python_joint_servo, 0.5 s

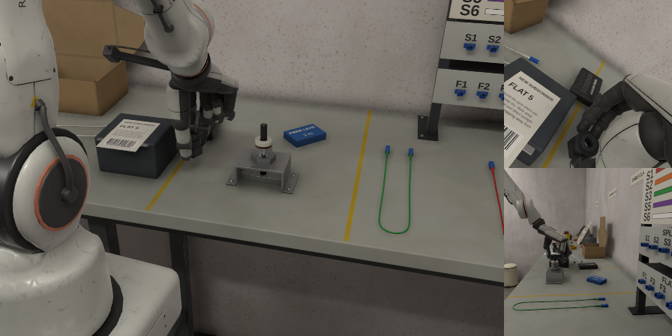R joints 3 4 138 79 12 -92, 533 44 922, 0 7 -100, 99 15 1, 34, tips 21 39 176, 33 94 178, 9 95 178, -14 57 86, -30 57 77. Torso joints 539. Camera -302 -378 1418, 81 29 -51, 34 -94 0
arm.servo_j([0.045, 0.066, 2.415, 1.381, 0.205, -1.601])
arm.gripper.move(0.034)
arm.move_thumb(0.021, 0.039, 0.176)
arm.move_index(0.033, 0.094, 0.178)
arm.move_middle(0.009, 0.095, 0.178)
arm.move_ring(-0.014, 0.057, 0.086)
arm.move_little(-0.030, 0.057, 0.077)
torso.move(0.539)

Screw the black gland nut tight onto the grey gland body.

arm.servo_j([0.058, -0.076, 2.377, 0.538, 0.290, -0.749])
arm.gripper.move(0.019)
arm.move_thumb(0.024, 0.064, 0.169)
arm.move_index(0.032, 0.081, 0.174)
arm.move_middle(0.008, 0.083, 0.173)
arm.move_ring(-0.015, 0.059, 0.080)
arm.move_little(-0.030, 0.059, 0.073)
